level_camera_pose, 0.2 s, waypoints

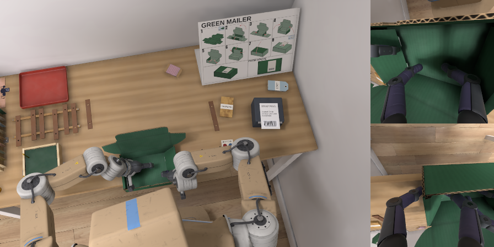R -41 1408 313, -19 92 34, -98 -14 -16, 37, tips 0 -25 145, 0 29 146. L -165 1409 326, 38 90 20, -90 41 -15, 39, tips 0 28 145, 0 -28 147. Base. Camera 1438, 0 94 35, 100 0 0
R490852328481592534402486484037t500500500i500500500 L459852331538590520410541485039t500500500i500500500 B500500500

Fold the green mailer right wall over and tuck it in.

R490852328481592534402486485016t500508498i500489498 L459853331538590520410541484048t500509502
